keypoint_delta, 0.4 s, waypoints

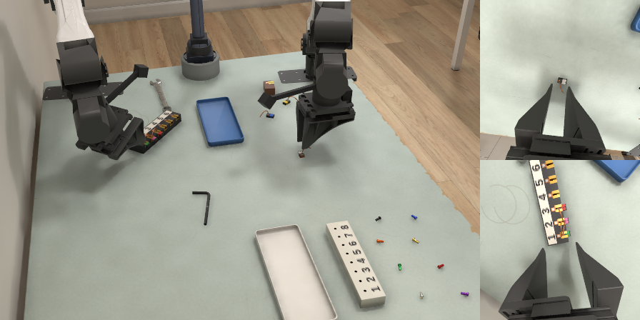R -241 684 1057, 20 93 30, 87 -2 -49, 53. L 116 690 1038, -2 100 -2, -24 1 97, 26. Camera 731, -1 58 82, 100 2 0

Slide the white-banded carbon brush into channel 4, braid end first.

R501522505499498506501499509 L500512504501499504500500504
